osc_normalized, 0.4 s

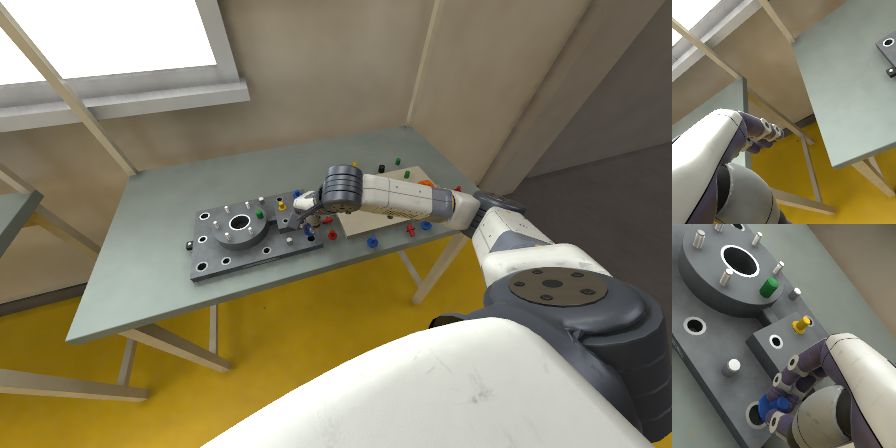R 487 -156 67, 1 0 -100, 97 25 1, 4, tips 15 37 124, 24 57 125, 6 55 124, -10 42 56, -22 42 51. L 373 399 325, 0 0 -100, -100 0 0, 96, tips 15 12 123, 21 -106 124, 4 -106 125, -13 -107 122, -28 -104 102. Base. Head -28 50. Camera 118 -36 541, 56 -30 -77, -47 -88 0

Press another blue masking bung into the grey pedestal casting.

[-0.005, -0.005, -0.077, 0.000, 0.000, 0.000, 1.00, -0.006, 0.001, 0.000, 0.000, 0.000, 0.000, 0.000, 0.000, 0.000, 0.003, 0.007, -0.005, 0.000, 0.000, 0.000, 0.000, 0.000, 0.000, 0.000, 0.000, 0.000, -1.00, 0.000, 0.000, 0.000, 0.000, 0.000, 0.000, 0.000, 0.000, 0.000, 0.000, 0.000, 0.000, 0.000, 0.000, 0.000, 0.000, 0.000, 0.000, 0.000, 0.000]
